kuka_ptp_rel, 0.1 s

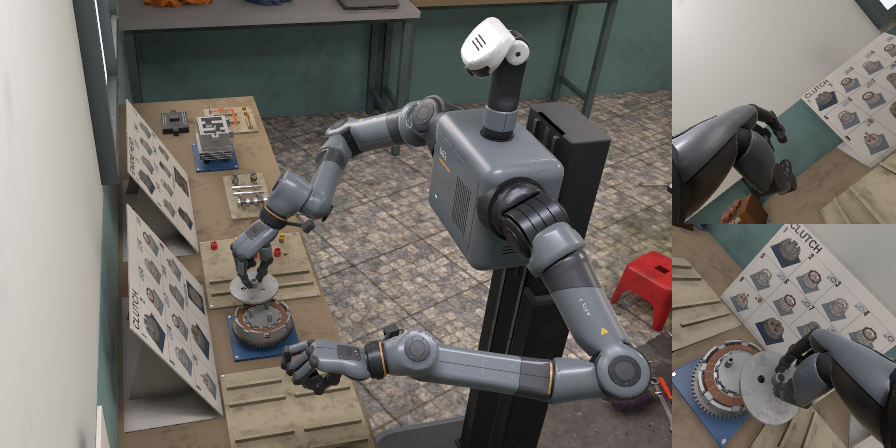R joints 35 55 -53 124 31 -70 55, 540 -98 117, 0 1 -100, 96 28 0, 3, tips 15 33 123, 25 59 124, 6 45 63, -14 43 56. L joints -24 56 -3 129 -5 -19 57, 529 306 198, 64 -12 -75, -74 14 -66, 13, tips 17 -26 108, 26 -67 110, 6 -44 75, -13 -40 67. Torso joints 709. Base. Camera 731 1221 1154, -23 -80 -55, -97 25 4

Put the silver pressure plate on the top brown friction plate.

R: PTP_REL {A1 0.56, A2 -2.21, A3 -1.16, A4 -0.51, A5 -1.75, A6 -1.74, A7 1.77}
R: GRIP(0.0)
